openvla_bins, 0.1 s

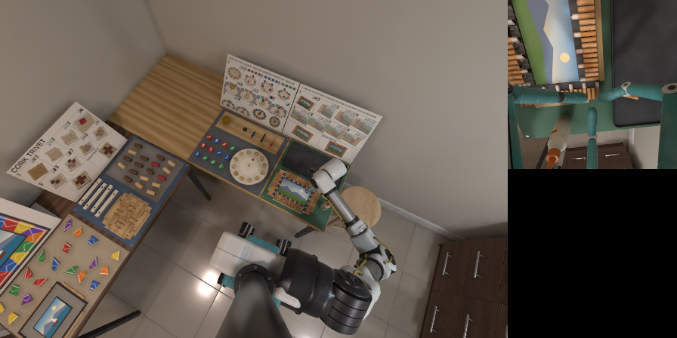R 329 100 1189, 4 33 94, 89 -44 12, 18, tips 0 -15 168, 14 8 167, -14 8 167. Camera 1178, 0 -36 -93

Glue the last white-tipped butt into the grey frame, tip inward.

135 123 132 127 141 166 26 128 128 128 128 128 128 128 128 128
